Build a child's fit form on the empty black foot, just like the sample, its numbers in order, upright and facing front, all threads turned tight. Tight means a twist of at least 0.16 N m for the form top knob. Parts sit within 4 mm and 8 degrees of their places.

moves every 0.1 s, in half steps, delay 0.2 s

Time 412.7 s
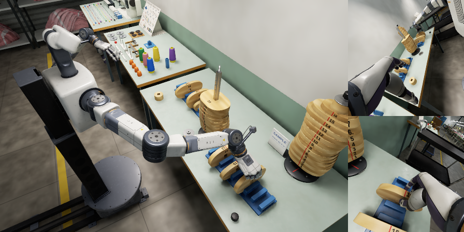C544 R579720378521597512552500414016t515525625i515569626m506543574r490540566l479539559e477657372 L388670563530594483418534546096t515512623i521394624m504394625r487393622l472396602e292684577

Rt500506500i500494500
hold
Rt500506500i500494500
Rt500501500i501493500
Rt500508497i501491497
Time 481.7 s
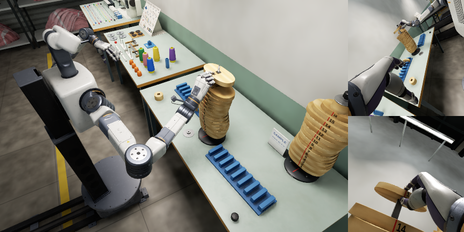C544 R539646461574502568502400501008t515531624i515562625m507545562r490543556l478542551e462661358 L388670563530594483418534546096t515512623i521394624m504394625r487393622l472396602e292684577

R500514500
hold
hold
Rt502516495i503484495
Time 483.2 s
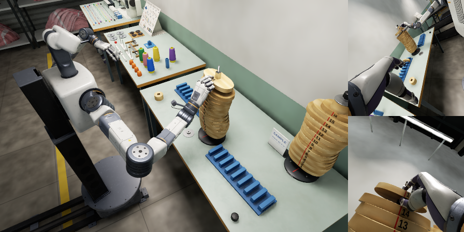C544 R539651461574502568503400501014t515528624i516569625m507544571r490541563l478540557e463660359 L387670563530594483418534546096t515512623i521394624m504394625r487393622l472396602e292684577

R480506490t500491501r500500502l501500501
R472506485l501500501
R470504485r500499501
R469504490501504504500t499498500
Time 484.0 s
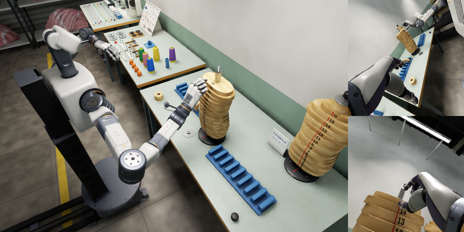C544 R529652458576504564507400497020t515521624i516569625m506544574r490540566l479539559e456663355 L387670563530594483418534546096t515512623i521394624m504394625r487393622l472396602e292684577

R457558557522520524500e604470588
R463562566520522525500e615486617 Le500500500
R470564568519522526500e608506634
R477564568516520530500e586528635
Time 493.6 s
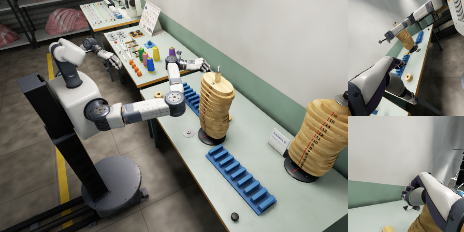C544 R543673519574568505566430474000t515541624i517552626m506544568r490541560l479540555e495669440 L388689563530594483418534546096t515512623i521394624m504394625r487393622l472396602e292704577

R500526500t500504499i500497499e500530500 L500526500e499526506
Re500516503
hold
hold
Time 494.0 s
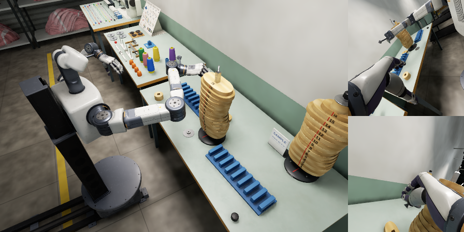C544 R544680519574568505566430474000t515540624i517552626m506544568r490541560l479540555e495675441 L388695563530594483418534546096t515512623i521394624m504394625r487393622l472396602e292709577

hold
hold
R502508499501504502500t500504498i500499499
R503518498505508504500t500497499i499506500m500500502r500500502l500500501
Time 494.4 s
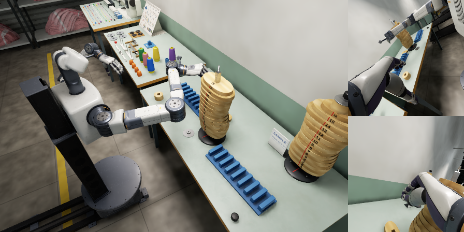C544 R543679519574568505566430474000t515540624i517551626m506544568r490541560l479540555e495675441 L388695563530594483418534546096t515512623i521394624m504394625r487393622l472396602e292709577

R505532497509512509500t500486500i499517501m500500505r499500503l500500503
R509544491512518513500t500480500i498523501m500500506r499500503l500499504
R512558489516522516500i498522500r500500502
R513566488518524514500t500492500i499510499r500500502
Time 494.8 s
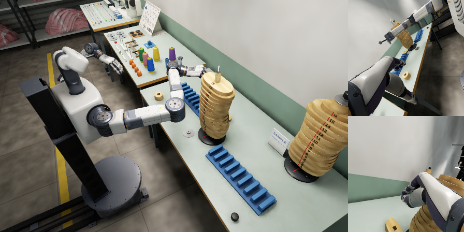C544 R544684518571571503567434466006t515532624i516561627m506543572r490541563l479540557e494679443 L387695563530594483418534546096t515512623i521394624m504394625r487393622l472396602e292709577

R515570490522522514500l500500501e497532512
R515568490525522514500
R516564488526520516500i500499500r500499501
R519562489526520516500t501501500
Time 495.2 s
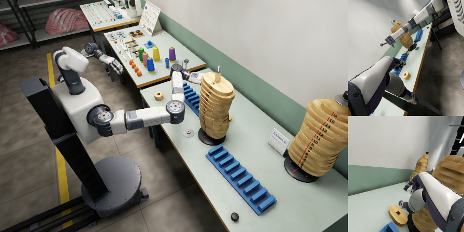C544 R547699516563578503566448446025t514520624i515575626m506544574r490541565l478539559e494686446 L388695563530594483418534546096t515512623i521394624m504394625r487393622l472396602e292709578

R523560488523520515500i500499500
R526560489523522515500t500501500
R530558486522522517500
R533558484517524517500e493514515
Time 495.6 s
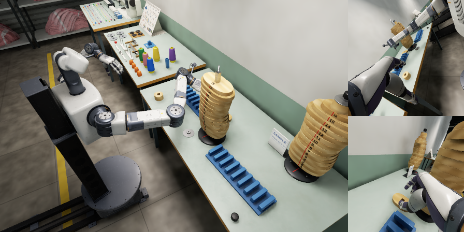C544 R551712514554583509561468428024t515520624i515574626m506544574r490540566l478539560e492694448 L388695563530594483418534546096t515512623i521394624m504394625r487393622l472396602e292709578

R536558482514526520500
R538556480511526519500
R534550483510522517500
R530542481507520517500
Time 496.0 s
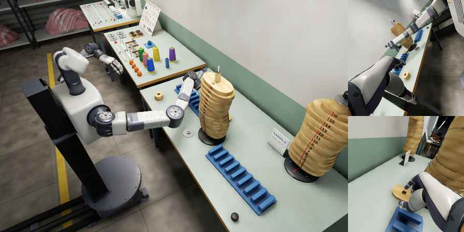C544 R558725510544589511550486414023t515521624i515574626m506544574r490540566l478539560e490696452 L388695563530594483418534546096t515512623i521394624m504394625r487393622l472396602e292709578

R523536481505518514500
R518530484505516511500
R512522489506512508500
R507516493506508505500
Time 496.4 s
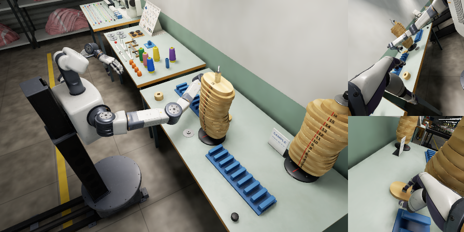C544 R564735506535593510537496407023t515521624i515574626m506544574r490540566l478539560e488696459 L388695563530594483418534546096t515512623i521394624m504394625r487393622l472396602e292709578

R502508496
hold
R502500499
hold
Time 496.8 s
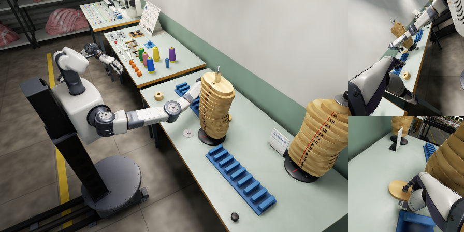C544 R565738505532594511533500406023t515521624i515574626m506544574r490540566l478539560e488696460 L388695563530594483418534546096t515512623i521394624m504394625r487393622l472396602e292709578

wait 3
R500508497497500500500
R501516494494500499500
R503524493494500499500
R501528494494500499500
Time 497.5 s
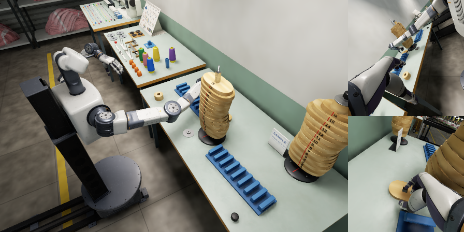C544 R565739504533594510533498406023t515521624i515574626m506544574r490540566l478539560e487697460 L387695563530594483418534546096t515512623i521394624m504394625r487393622l472396602e292709578

R500528497
R500524497
R500520500
R500516500
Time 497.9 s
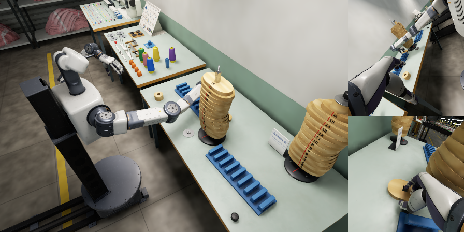C544 R566744503533594507533495406023t515521624i515574626m506544574r490540566l478539560e486699462 L388695563530594483418534546096t515512623i521394624m504394625r487393622l472396602e292709578

R500510500
R500508500
hold
hold
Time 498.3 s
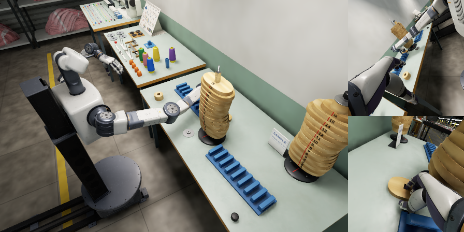C544 R566747503533594507533495406023t515521624i515574626m506544574r490540566l478539560e486700462 L388695563530594483418534546096t515512623i521394624m504394625r487393622l472396602e292709578

R500500500
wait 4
Lr500502500
Li501500500m501500500r500520501l501508504
Li502500500r501551487l503537506
Li502500500m502500500r502561457l507560486
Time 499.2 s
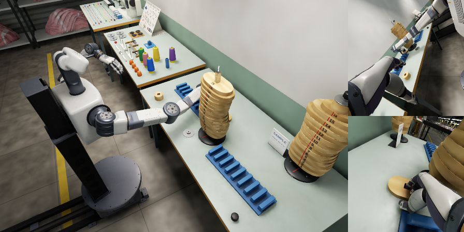C544 R566748503533594507533495406023t515521624i515574626m506544574r490540566l478539560e486700462 L388695563530594483418534546096t515512623i521394624m504394625r487400622l472398603e292709578

Lr502539448l506551460
Lr502513465l507523456
Lr501501488l501504475
Lr500500498
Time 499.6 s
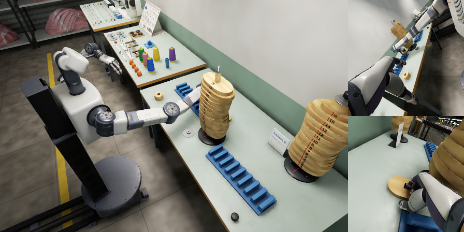C544 R566748503533594507533495406023t515521624i515574626m506544574r490540566l478539560e486700462 L388695563530594483418534546096t515512623i523394624m506394625r490460571l479461571e292709578

Rt500504500i500494500 Lt500495501i500507501m500506500r500499496l500499495
Lt500488501i500515501m500512500
Rt500504500i500494500 Lt500486501i501514501m500512500l500500498
Rt500504500i500493499 Lt500487500i501511500m500512500
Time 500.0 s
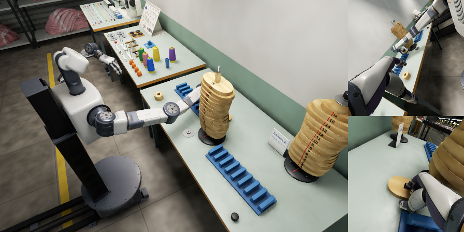C544 R566748503533594507533495406018t515524624i515570626m506544574r490540566l478539560e486700462 L388695563530594483418534546089t515506624i523403626m506400625r490460567l479461560e292709578

Rt500504500i500493499 Lt500488500i500511500m500512500
Rt500501500i500497499 Lt500487500i500510500m500512500
Rt501508498i501491498m500500499r500500499l501500499 Lt500489500i500505500m500511500
Rt501517495i502483494m500500497r500500497l501500497 Lt500495500m500502500l500500499
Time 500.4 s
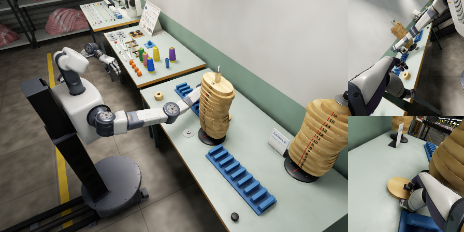C544 R566748503533594507533495406015t515525625i515566626m506544574r490540566l478539560e486700462 L388695563530594483418534546057t515489624i524419626m506416625r490460566l479461560e292709578

Rt502521493i504478492 Li500504500m500504500l500500499
Rm500500497r500500497l501500497 Lt500497499m500503499
Rt501521494i503479493m500500497r500500497 Lt501488498i499507499m500508498r500500497l500499498
Rt502521494m500500497l501500498 Lt500497500i500503500m500502500r499500500l500500501
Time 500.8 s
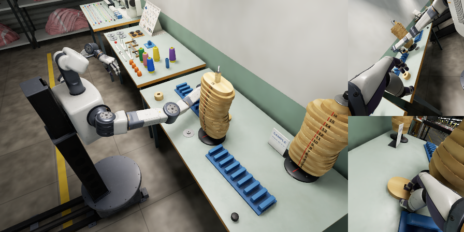C544 R566748503533594507533495406013t515527624i517565625m506544571r490540563l479539557e486700462 L388695563530594483418534546046t515483624i524423626m506423625r490460566l479461559e292709578

Rm500500497r500500497l500500498 Lt499503501i500499500m500499501r500500501
L509502499497496502500t499506501
Rm500500497r500501497l500500498 L520502498493494507500
L535504497488490514500
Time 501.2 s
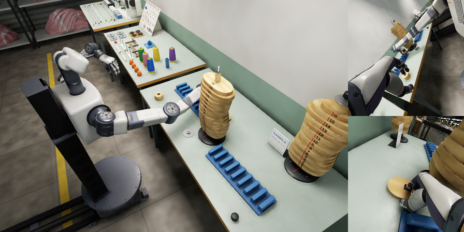C544 R566748503533594507533495406013t515526624i515565625m506544567r490540559l479539554e486700462 L388695563529594483417534545042t515482624i524424625m506424625r490460566l478461560e292708578

Rm500500497r500501498l500501498 L543506499483484517500e499422523
R500494500 L543508499483482517500e520456525
R501488502 L539506499484484516500e546504526
R500482503m500501499r500501499l500501499 L539504499486486515500e564534528
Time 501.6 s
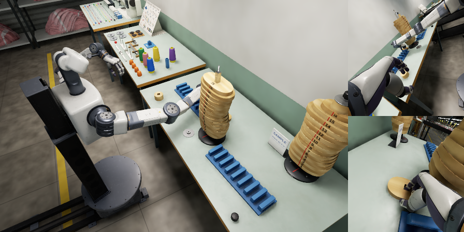C544 R566748503533594507533495406013t515527624i515565625m506544564r490541557l479540552e486700462 L396697562520595475410527533044t515483624i524424625m506424625r490460566l479461560e293695582

R498474504 L548508498483484517500e577538529
R500466503 L555510495479480522500
R501460504r499502499l500501500 L558508495479478522500
R501460504 L556508497479478522500
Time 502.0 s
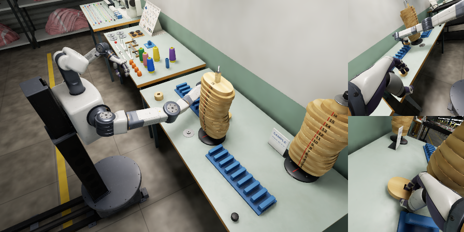C544 R566742504533594507533495406014t515527624i515565625m507545563r490542556l478541551e486698462 L406698561510593464403518518044t515483624i524424625m506424625r490460566l479461560e309702589

R501460504 L555510498479480522500
R499462506500498500500 L555510498477480523500
R497470510500492500500 L556510497477478523500
R493478515500486500500 L554510496479478522500
